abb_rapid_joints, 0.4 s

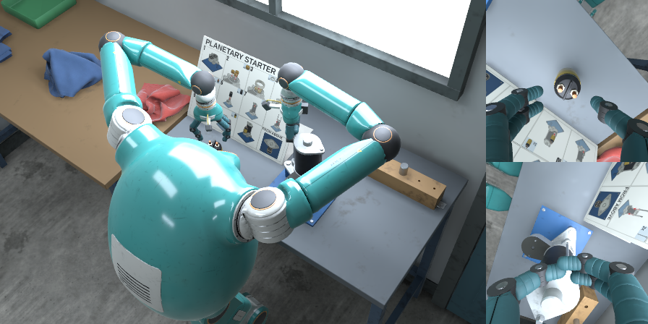R joints 101 47 -65 112 99 -96 58, 386 -50 221, 0 0 -100, 87 50 0, 0, tips 0 -10 130, 12 -2 126, -12 11 132. L joints 84 78 -73 141 -92 81 -147, 308 210 121, 1 0 -100, -65 76 0, 62, tips 0 40 146, 12 -39 147, -12 -39 147. Torso joints 467. Base. Camera -500 -706 1465, 45 44 -78, 63 -77 -8
T_ROB_R: MoveAbsJ [100.7,46.7,-65.3,112.0,99.3,-95.6,57.9], vmax, fine, tool0;
T_ROB_R: g_MoveTo 0.0;
T_ROB_R: Set_thumb [0.0,-9.6,129.9];
T_ROB_R: Set_index [11.5,-2.4,125.9];
T_ROB_R: Set_middle [-11.5,11.0,131.7];
T_ROB_L: MoveAbsJ [84.3,77.9,-73.2,140.6,-92.4,81.0,-147.5], vmax, fine, tool0;
T_ROB_L: g_MoveTo 61.9;
T_ROB_L: Set_thumb [0.0,40.0,145.8];
T_ROB_L: Set_index [11.5,-38.9,146.5];
T_ROB_L: Set_middle [-11.5,-39.2,146.6];
Set_torso [466.7];
Set_base [0.0,0.0,0.0];

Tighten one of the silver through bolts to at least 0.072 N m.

T_ROB_R: MoveAbsJ [101.2,46.6,-66.1,111.7,99.3,-95.1,72.4], vmax, fine, tool0;
T_ROB_R: g_MoveTo 0.2;
T_ROB_R: Set_thumb [0.0,10.0,114.3];
T_ROB_R: Set_index [11.5,-8.5,121.3];
T_ROB_R: Set_middle [-11.5,-11.2,117.4];
T_ROB_L: MoveAbsJ [84.3,78.0,-73.2,140.6,-92.4,80.9,-147.5], vmax, fine, tool0;
T_ROB_L: g_MoveTo 62.5;
T_ROB_L: Set_thumb [0.0,40.3,145.8];
T_ROB_L: Set_index [11.5,-39.3,146.5];
T_ROB_L: Set_middle [-11.5,-39.9,146.6];
